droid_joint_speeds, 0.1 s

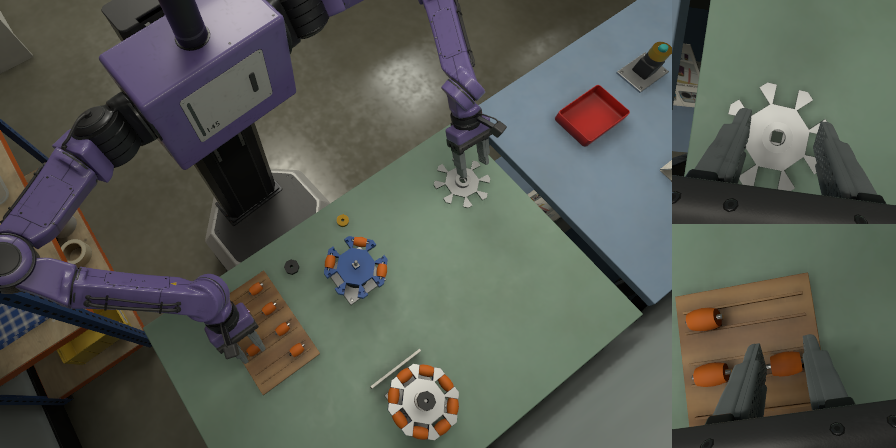R joints 111 66 47 119 40 60 54, 519 -297 60, 48 -3 -88, -7 -100 0, 35. L joints 127 84 39 113 60 56 11, 526 393 105, 50 -7 -86, -14 -99 0, 57. Torso joints 763. Base. Camera 755 -201 1133, -30 21 -93, 64 76 -3

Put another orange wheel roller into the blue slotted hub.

[-0.10, -0.04, -0.01, -0.04, -0.09, -0.08, 0.11, 0.63, 0.00, 0.01, 0.00, 0.00, 0.00, 0.00, 0.00, 0.39, 0.000, 0.000, 0.000, 0.00]
